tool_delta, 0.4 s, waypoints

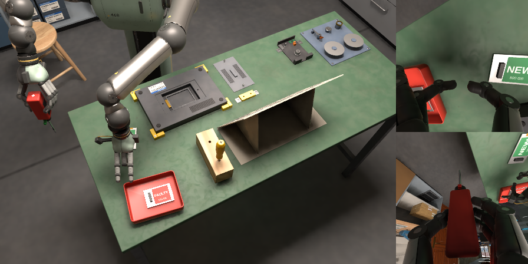R -523 927 684, 4 85 -52, 100 0 7, 36, tips 0 -28 144, 23 25 146, 0 26 146, -23 23 146. L -252 1131 598, 0 99 -12, -2 12 99, 18, tips 0 19 129, 23 -103 129, 0 -17 131, -23 -102 129. Base. Camera 1183, 1 85 53, 100 -1 0

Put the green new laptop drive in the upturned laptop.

R500500499500500500485t500523492i500487496m500486496r500489497 L502512498500506551499t500500500i500500500m500500500r500500500 B500500500
